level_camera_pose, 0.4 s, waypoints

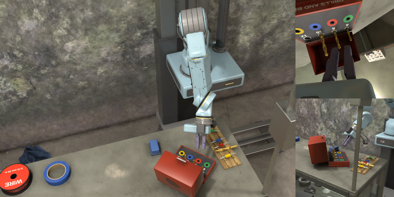R 147 1136 899, -9 76 -65, 93 -17 -33, 13. Camera 1250, -5 69 73, 100 7 0
R537784475491576435593483467013

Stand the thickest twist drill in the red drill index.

R545787478512594468575471441017
